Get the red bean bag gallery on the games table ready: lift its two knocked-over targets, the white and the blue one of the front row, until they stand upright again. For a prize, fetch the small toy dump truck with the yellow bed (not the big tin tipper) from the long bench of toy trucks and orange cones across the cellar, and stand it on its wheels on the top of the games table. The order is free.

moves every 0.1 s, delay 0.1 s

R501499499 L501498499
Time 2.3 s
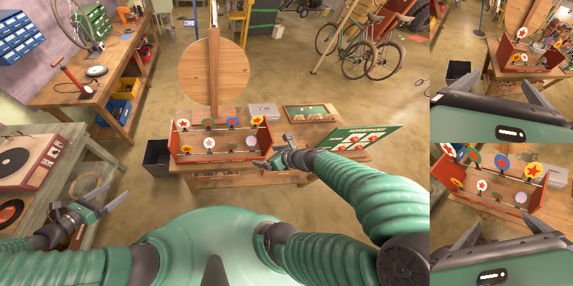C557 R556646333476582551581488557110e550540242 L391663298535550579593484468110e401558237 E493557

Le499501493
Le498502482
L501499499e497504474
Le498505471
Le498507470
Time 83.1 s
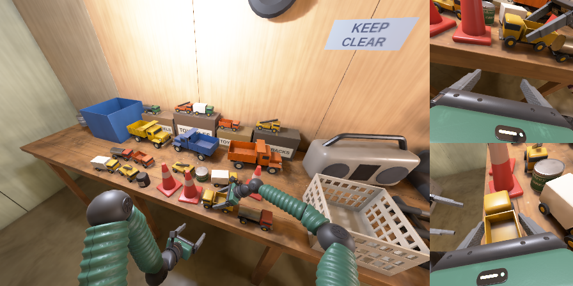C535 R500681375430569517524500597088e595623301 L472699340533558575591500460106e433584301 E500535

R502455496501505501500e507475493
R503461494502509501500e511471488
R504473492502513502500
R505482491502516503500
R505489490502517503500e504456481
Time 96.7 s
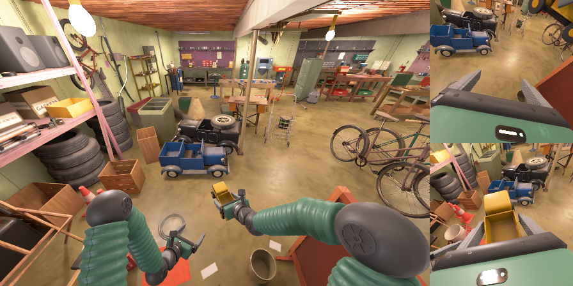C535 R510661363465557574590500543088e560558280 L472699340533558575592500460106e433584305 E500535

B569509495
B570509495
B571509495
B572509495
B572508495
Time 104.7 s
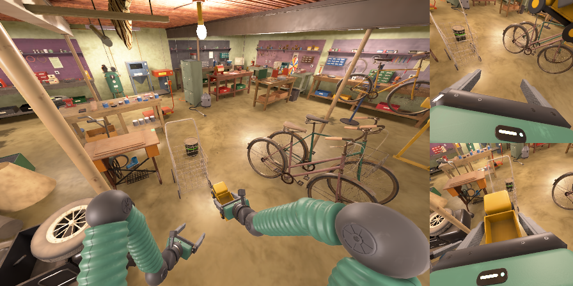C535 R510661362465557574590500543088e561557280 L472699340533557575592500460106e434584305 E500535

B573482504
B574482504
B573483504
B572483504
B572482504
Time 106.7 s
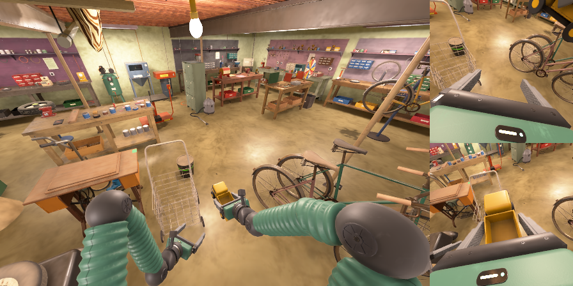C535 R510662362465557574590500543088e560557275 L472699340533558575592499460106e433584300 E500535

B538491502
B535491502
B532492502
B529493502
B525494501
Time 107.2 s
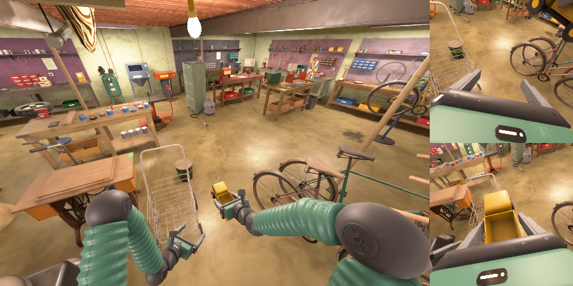C535 R510662362465557574590500543088e560557277 L472699340533558575592500460106e434584302 E500535

B521495501
B518496501
B514496501
B510497501
B507498500
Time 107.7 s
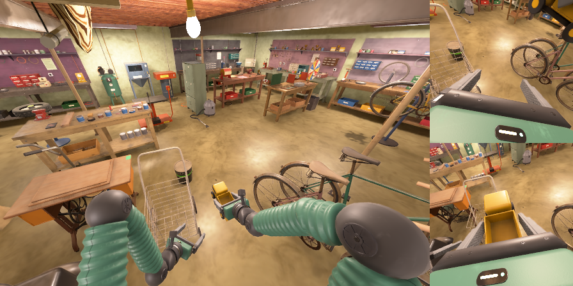C535 R510662362465557574590500543088e560557276 L472699339533558575592499460106e434584301 E500535

hold
hold
hold
B501500500
B504498500
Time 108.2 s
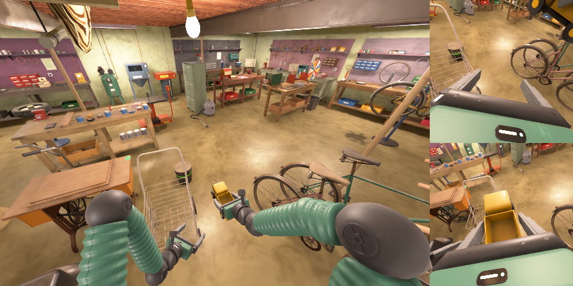C535 R510661362465557574590500543088e560557276 L472699340533557575592500460106e433584301 E500535

B510495501
B516491502
B522488502
B528484503
B534482504
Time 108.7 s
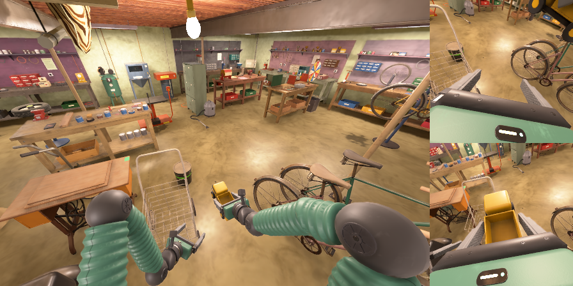C535 R511661363465557574590500543088e563558279 L473699341533557575592499460106e436584304 E500535

B539479504
B543477504
B547474505
B551473505
B555471505
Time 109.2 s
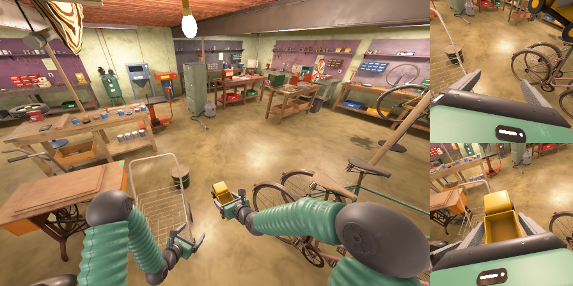C535 R510661363465557574590500543088e563558280 L473699340533557575592499460106e436584304 E500535

B558469506
B560468506
B562467506
B563466506
B563466506
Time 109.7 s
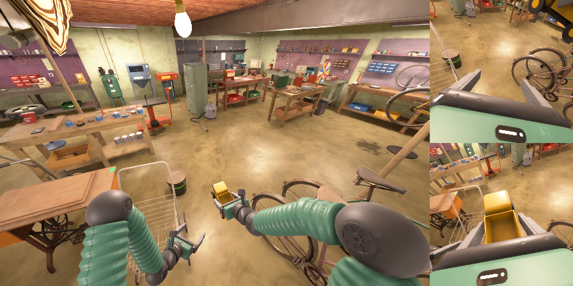C535 R510661363465557574590500543088e562557280 L472699340533557575592499460106e436584304 E500535

B563466506
B562467506
B561467506
B559468506
B557470506
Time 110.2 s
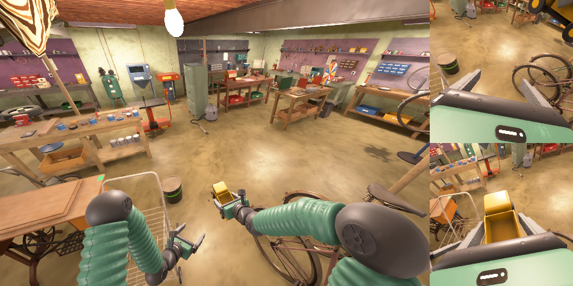C535 R510661362465557574590500543088e562557279 L472699340533558575592500460106e435584304 E500535

B554472506
B550473505
B545475504
B541478504
B536481504
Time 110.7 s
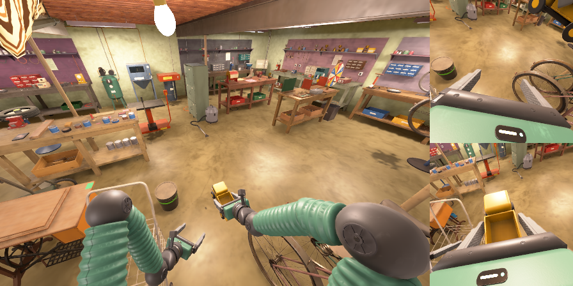C535 R510662362465557574590500543088e561557277 L472699339533558575592500460106e434584302 E500535

B531483503
B525486502
B520490502
B514493502
B507496501
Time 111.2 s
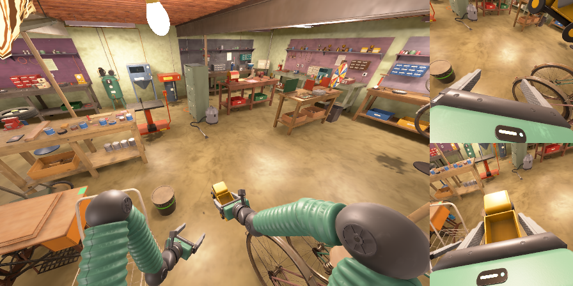C535 R510662362465557574590500543088e559557276 L472699339533558575592500460106e432584300 E500535

B503499500
B507500501
B515501504
B524501506
B533501507
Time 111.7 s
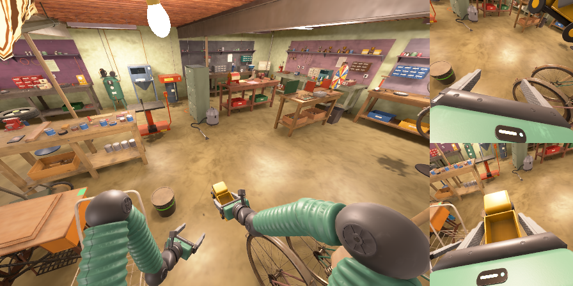C535 R510661363465557574590500543088e560557279 L472698341533557575592500460106e433584303 E500535

B541502508
B547503510
B553503511
B558503512
B563503514
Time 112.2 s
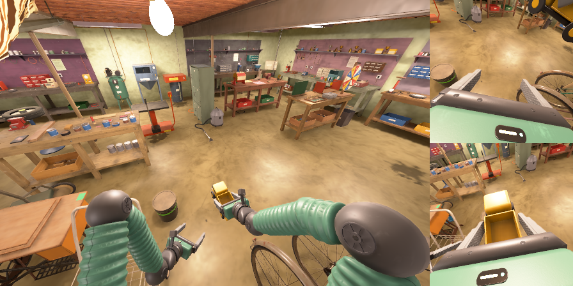C535 R510661363465557574590500543088e560558281 L472699340533557575592500460106e433584305 E500535

B566503515
B568503514
B569504514
B570504515
B568504515
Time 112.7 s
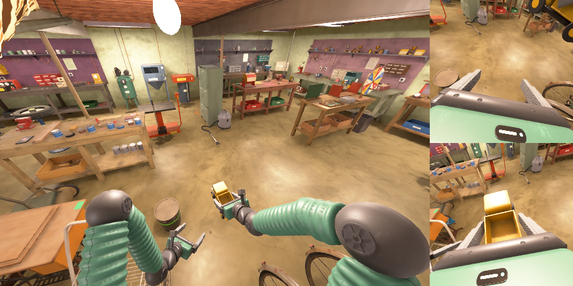C535 R510662362465557574590500543088e559557280 L472699340533558575592500460106e432584304 E500535

B566503514
B563503513
B558503513
B552503512
B547502510
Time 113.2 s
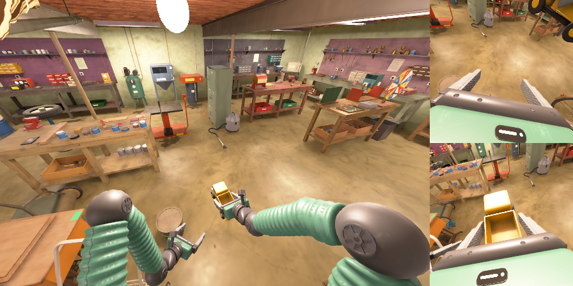C535 R510662362465558574590500543088e560557275 L472699339533558575591499460106e433584300 E500535

B540502508
B532502507
B524501505
B516501503
B507500502
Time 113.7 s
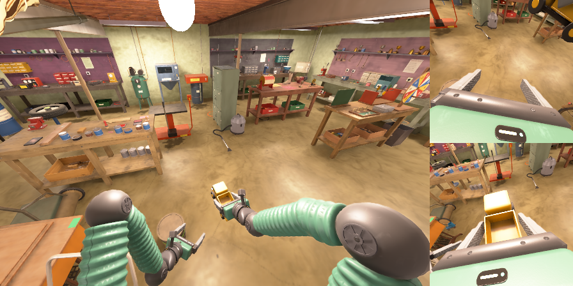C535 R510662362465558574590500543088e560557275 L472699339533558575591499460106e434584300 E500535

B504500500
B509500499
B517500498
B524500497
B532501496
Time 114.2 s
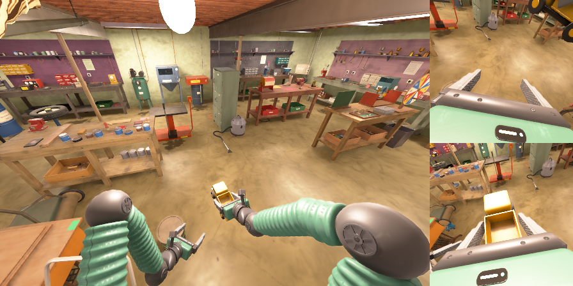C535 R510661363465557574590500543088e560558280 L472698341533557575592500460106e434584305 E500535

B539501495
B545500494
B551500494
B557501493
B561501492
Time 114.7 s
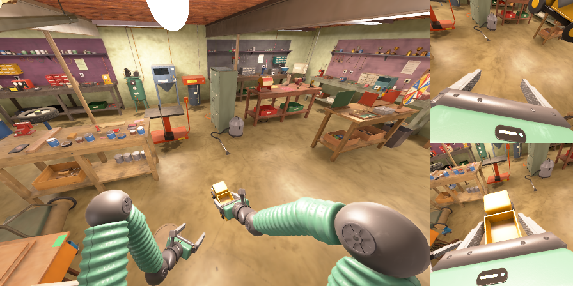C535 R510661363465557574590500543088e561558281 L472699341533557575592500460106e434584306 E500535

B564500492
B567500492
B569501492
B570501492
B571500491
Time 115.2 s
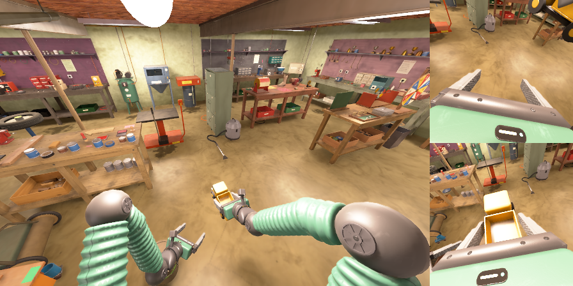C535 R510661362465557574590500543088e560557280 L472699340533558575592500460106e434584305 E500535

B570500491
B569501492
B567501492
B564500492
B559500492
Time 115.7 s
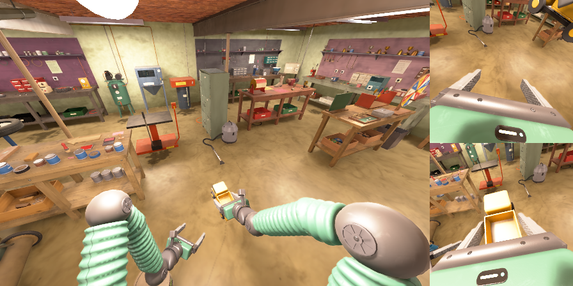C535 R510662362465557574590500543088e561557279 L472699340533558575592499460106e434584304 E500535

B554500493
B549501494
B544501495
B538500496
B531500496
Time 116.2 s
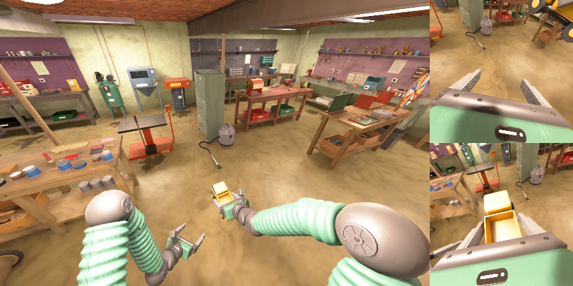C535 R510662362465557574590500543088e560557275 L472699339533558575592500460106e433584300 E500535

B523500497
B515500498
B507500499
B504500499
B507500498
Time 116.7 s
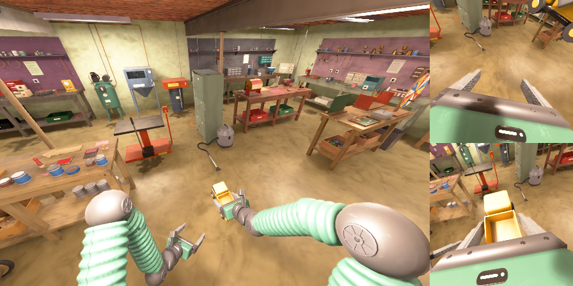C535 R510662362465557574590500543088e560557275 L472699339533558575591499460106e433584300 E500535

B510499497
hold
hold
B501500500
B503500499
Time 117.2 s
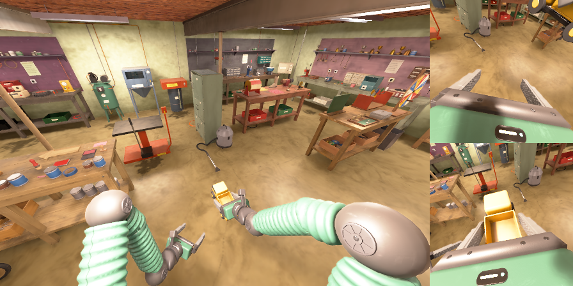C535 R510662362465558574590500543088e560557274 L472699339533558574592499460106e433584299 E500535

B503500499
B504500499
B505500498
B506499498
B506499498
